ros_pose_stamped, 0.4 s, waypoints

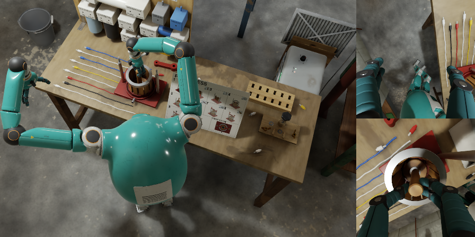R 469 -42 182, -2 -2 -100, -89 -46 3, 17, tips 0 -19 145, 12 15 147, -12 15 146. L 361 469 315, 1 0 -100, 64 -77 1, 126, tips 0 75 145, 12 -74 147, -12 -74 147. Base. Camera -609 12 1771, 42 -12 -90, -22 -98 3
right_pose: {position: {x: 0.4690, y: -0.0419, z: 0.1824}, orientation: {x: 0.853, y: -0.521, z: -0.005, w: 0.015}}
right_gripper: {position: 0.0174}
right_thumb: {thumb_x: 0.0000, thumb_y: -0.0192, thumb_z: 0.1448}
right_index: {index_x: 0.0115, index_y: 0.0153, index_z: 0.1465}
right_middle: {middle_x: -0.0115, middle_y: 0.0152, middle_z: 0.1461}
left_pose: {position: {x: 0.3609, y: 0.4693, z: 0.3149}, orientation: {x: 0.940, y: 0.342, z: 0.006, w: 0.003}}
left_gripper: {position: 0.1261}
left_thumb: {thumb_x: 0.0000, thumb_y: 0.0751, thumb_z: 0.1454}
left_index: {index_x: 0.0115, index_y: -0.0740, index_z: 0.1466}
left_middle: {middle_x: -0.0115, middle_y: -0.0740, middle_z: 0.1466}
base: {forward: 0.0000, left: 0.0000, turn_left: 0.000}

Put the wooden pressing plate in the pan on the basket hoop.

right_pose: {position: {x: 0.4691, y: -0.0420, z: 0.1749}, orientation: {x: 0.853, y: -0.521, z: -0.005, w: 0.015}}
right_gripper: {position: 0.0025}
right_thumb: {thumb_x: 0.0000, thumb_y: 0.0078, thumb_z: 0.1327}
right_index: {index_x: 0.0115, index_y: -0.0087, index_z: 0.1346}
right_middle: {middle_x: -0.0115, middle_y: -0.0068, middle_z: 0.1361}
left_pose: {position: {x: 0.3608, y: 0.4693, z: 0.3150}, orientation: {x: 0.940, y: 0.342, z: 0.006, w: 0.003}}
